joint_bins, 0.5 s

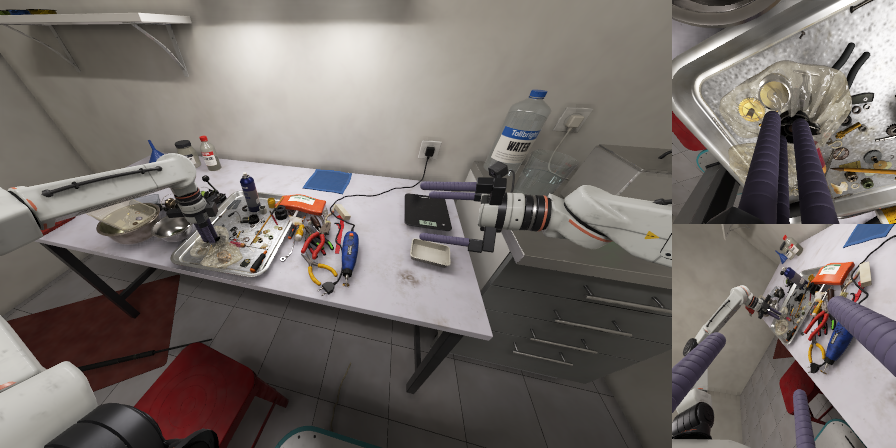R joints 153 56 28 119 34 -38 99, 561 -86 1027, 25 94 -25, 95 -29 -13, 116. L joints 146 69 24 91 -45 -93 -61, 560 548 790, 0 0 -100, 99 -16 0, 17. Torso joints 546. Camera 135 19 1313, 74 17 -65, 23 -97 0

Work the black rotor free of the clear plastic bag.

128 128 128 128 128 128 128 255 128 128 128 128 128 128 128 38 128
